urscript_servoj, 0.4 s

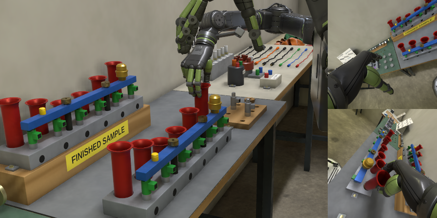R joints 92 65 -87 116 108 -58 -24, 409 -174 159, 0 4 -100, 33 94 3, 35, tips 15 21 124, 24 72 125, 5 70 125, -10 43 56, -22 42 51. L joints 122 85 -58 118 103 -115 35, 281 382 395, 0 0 -100, -100 0 0, 96, tips 15 12 123, 21 -106 124, 4 -106 125, -13 -107 122, -28 -104 102. Torso joints 414. Base. Camera 197 1100 519, 24 -92 -30, -97 -24 -4
servoj([1.6092, 1.1422, -1.5187, 2.0307, 1.8922, -1.0108, -0.4110]) # right
rq_move(162) # right
set_thumb([0.015, 0.021, 0.124]) # right
set_index([0.024, 0.072, 0.125]) # right
set_middle([0.005, 0.070, 0.125]) # right
set_ring([-0.010, 0.043, 0.056]) # right
set_little([-0.022, 0.042, 0.051]) # right
servoj([2.1352, 1.4874, -1.0044, 2.0557, 1.8062, -2.0005, 0.6187]) # left
rq_move(0) # left
set_thumb([0.015, 0.012, 0.123]) # left
set_index([0.021, -0.106, 0.124]) # left
set_middle([0.004, -0.106, 0.125]) # left
set_ring([-0.013, -0.107, 0.122]) # left
set_little([-0.028, -0.104, 0.102]) # left
set_torso([0.414])
set_base([0.000, 0.000, 0.0000])

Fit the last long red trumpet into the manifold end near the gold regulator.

servoj([1.5597, 1.1543, -1.5338, 2.0442, 1.8524, -0.9560, -0.4309]) # right
rq_move(202) # right
set_thumb([0.016, 0.031, 0.122]) # right
set_index([0.023, 0.066, 0.124]) # right
set_middle([0.005, 0.065, 0.123]) # right
set_little([-0.022, 0.041, 0.051]) # right
set_base([0.000, 0.000, 0.0003])
